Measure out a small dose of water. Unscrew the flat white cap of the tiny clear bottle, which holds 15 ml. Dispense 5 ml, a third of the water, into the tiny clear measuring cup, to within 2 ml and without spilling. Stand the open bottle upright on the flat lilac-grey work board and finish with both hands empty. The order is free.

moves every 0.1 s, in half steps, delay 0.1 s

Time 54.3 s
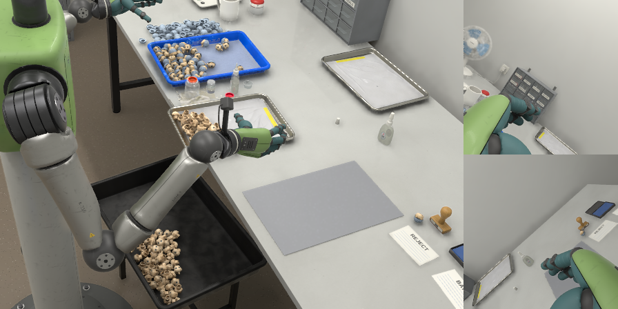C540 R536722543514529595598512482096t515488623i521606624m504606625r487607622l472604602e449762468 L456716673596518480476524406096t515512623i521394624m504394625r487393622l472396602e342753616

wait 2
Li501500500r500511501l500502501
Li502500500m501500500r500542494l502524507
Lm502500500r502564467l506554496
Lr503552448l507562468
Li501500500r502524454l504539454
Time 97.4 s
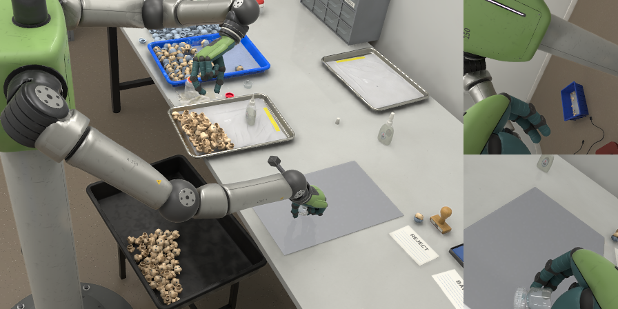C540 R575798545492599512584500555021t515526624i524563625m506560624r491540565l479539559e489732481 L502717570512586451592509537026t515473625i524433625m506432626r490460566l479460560e460707644

Rt502516496i498489497l501500497
Rt502517496i498488497r499500497l501501497
Ri498486496
Rt502509498i499489497m501500501r500500497l500500498
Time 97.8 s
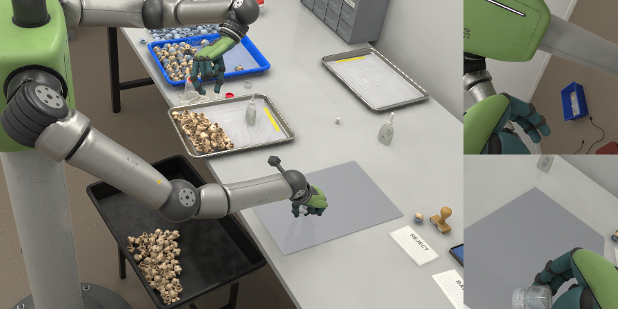C540 R575798545492599512584500555016t514528624i523562626m505555623r490540561l479540555e489732481 L502717570512586451592509537026t515473625i524433625m506432626r490460566l479460560e460707644

Rt502507499i500493498m501501501r500501497l500500498
Rt502504499i500494498m501502501l500500498
Rt502503500i499495499r500501498l500501498
Rt502502500i499496499m500502501r500501499l500501499
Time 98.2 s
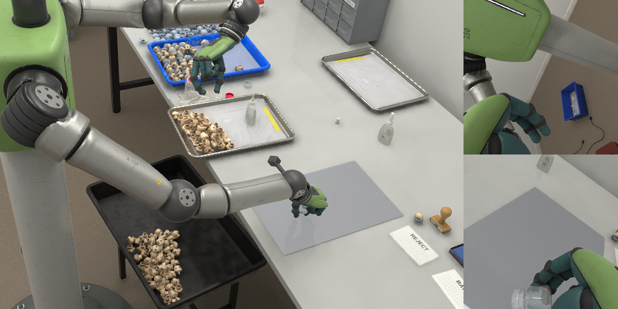C540 R575798545492599512584500555018t514527624i524562626m507557624r490541558l479540553e489732481 L502717570512586451592509537026t515473625i524433625m506432626r490460566l479460560e460707644

Rr500501500l500501500
Rt502502500m499500500r500500502l500500502
Rt501502500i499497499
Rt501501500r500499503l500499502
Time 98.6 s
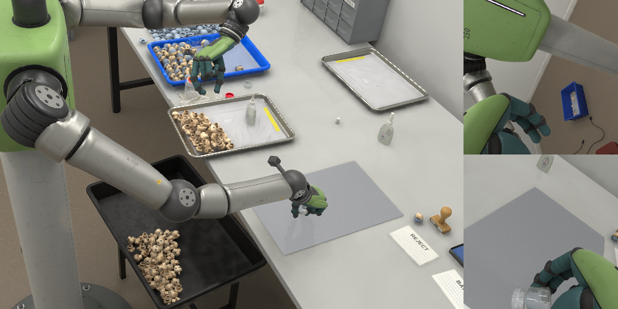C540 R575798545492599512584500555020t515525625i524562626m506558625r490541560l478540554e489732481 L502717570512586451592509537026t515473625i524433625m506432626r490460566l479460560e460707644

Rm500501500l501499502
Rr500499503l501500502
Rt500501500i500498500r500500501l500500501
R500502500i500499500m500499500l500500499
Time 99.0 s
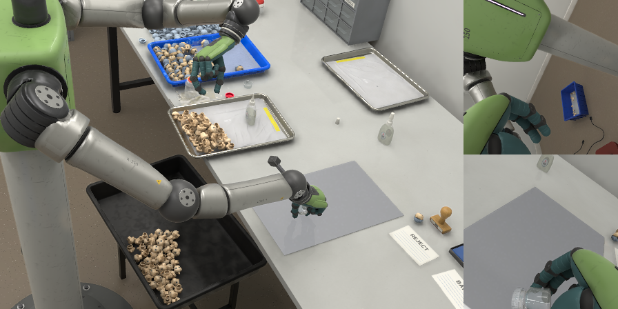C540 R575798545492599512584500555021t515524625i524562626m506559625r490540562l479540556e489732481 L502717570512586451592509537026t515473625i524433625m506432626r490460566l479460560e460707644

R500506500t500499500i500501500m500499500r500500498
Rt500499500m500501500l500500499
Rt500498500i500502500m500502500r500500499
Rt500498500i500502500m500503500
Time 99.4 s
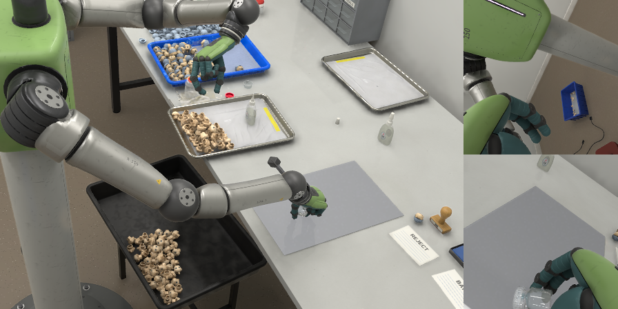C540 R575799545492599512584500555023t515523625i524563626m506559625r491540561l478540555e489732481 L502717570512586451592509537026t515473625i524433625m506432626r490460566l479460560e460707644

Rt500499500i500503500m500503500
Rt500502500
hold
hold
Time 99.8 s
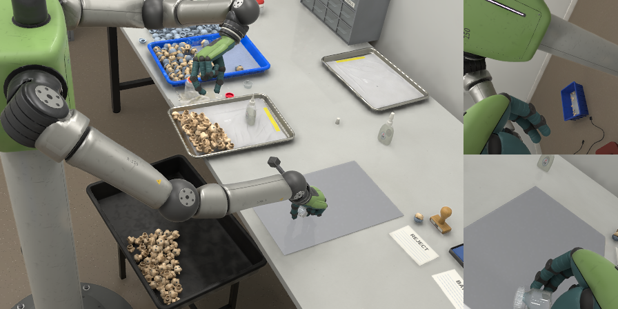C540 R575799545492599512584500555026t515523625i524566626m506562625r491541561l478540555e489732481 L502717570512586451592509537026t515473625i524433625m506432626r490460566l479460560e460707644

hold
Rt500497500i500505500m500507500r500500502l500500501
Ri500506499m500509500l500500502
Ri500505500l500500503
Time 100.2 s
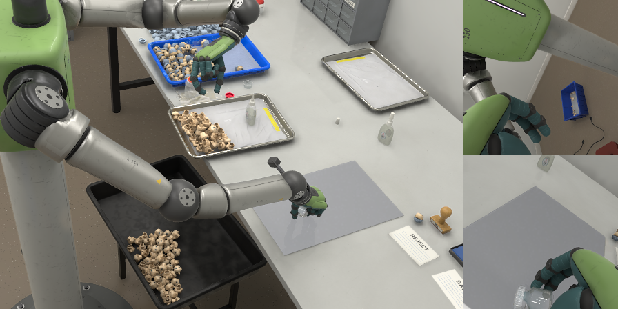C540 R575799545492599512584500555032t515522625i524570625m506568625r491541562l478540556e489732481 L502717570512586451592509537026t515473625i524433625m506432626r490460566l479460560e460707644

Ri500503500m500504500r500500502l501499502
Rt500500499l500500502
Rr500500502
Rr499500502l500500501
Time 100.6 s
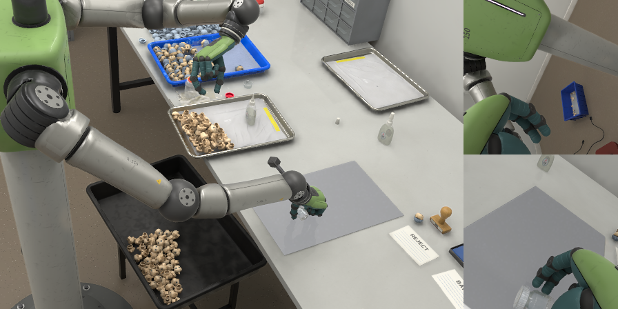C540 R575799545492599512584500555036t515521624i524572625m506572625r491540564l478539559e489732481 L502717570512586451592509537026t515473625i524433625m506432626r490460566l479460560e460707644

Rm500501500
Rr500500501l501500501
hold
hold
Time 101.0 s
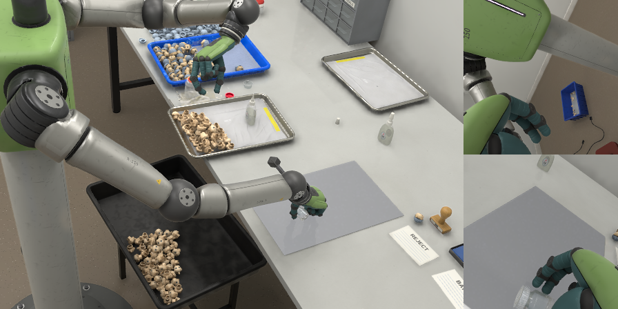C540 R575799545492599512584500555037t515521624i524572625m506573625r490540566l479539560e489732481 L502717570512586451592509537026t515473625i524433625m506432626r490460566l479460560e460707644

R500498497493490496500e506490497
R501496496487482493500
R503496497492486494500
R501498499
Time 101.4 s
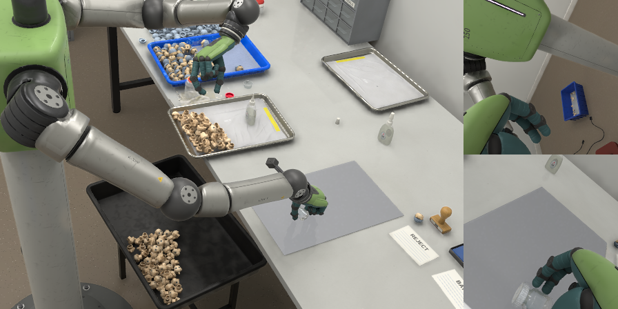C540 R575799544495600506579500562037t515521624i524572625m506573625r490540566l479539560e490731481 L502717570512586451592509537026t515473625i524433625m506432626r490460566l479460560e460707644

hold
hold
Rt500502500i500497500m500498500
Rt500504500i500495500m500496500
Ri500495500
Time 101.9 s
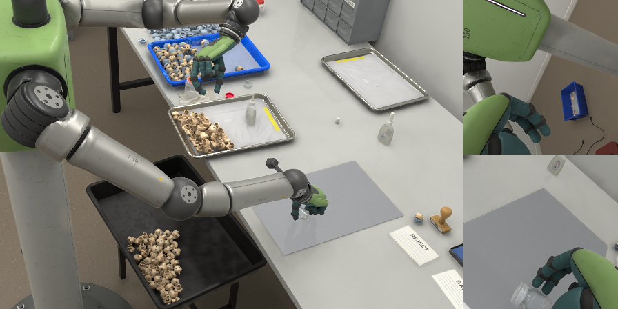C540 R575798544495600506578500562036t515521624i524572625m506572625r490540566l479539560e490731481 L502717570512586451592509537026t515473625i524433625m506432626r490460566l479460560e460707644

Rt500504500i500495500m500496500
Rt500499500i500499500m500496500
Rm500496500
Rt500504499i499497499m500499499
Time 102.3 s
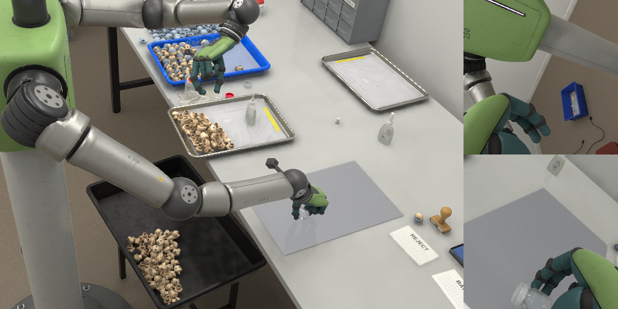C540 R575798544495600506578500562030t515523624i524568626m506567625r490540566l479539560e490731481 L502717570512586451592509537026t515473625i524433625m506432626r490460566l479460560e460707644

Rt501513497i499493498m500497498r500500498l500500498
Rt502520495i499490497m500495497r500500497
Rt502520495i499490498m500493498l501500497
Ri499490497r500500497
